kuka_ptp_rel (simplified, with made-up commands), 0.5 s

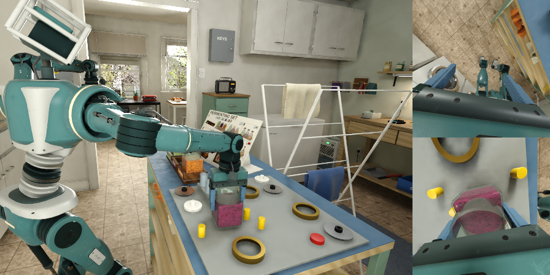R joints 87 118 -100 102 -91 77 -59, 201 -609 70, 0 0 -100, -69 73 0, 86. L joints 144 53 -121 120 -57 88 -122, 352 221 288, 0 0 -100, 0 -100 0, 110. Torso joints 425. Base. Camera -434 -868 469, 85 46 -25, 48 -88 3

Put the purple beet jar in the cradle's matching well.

R: PTP_REL {A1 -0.57, A2 1.00, A3 4.87, A4 1.37, A5 0.99, A6 4.26, A7 0.07}
R: GRIP(75.9)
L: PTP_REL {A1 0.04, A2 0.30, A3 -0.08, A4 0.10, A5 -0.10, A6 0.04, A7 -0.13}
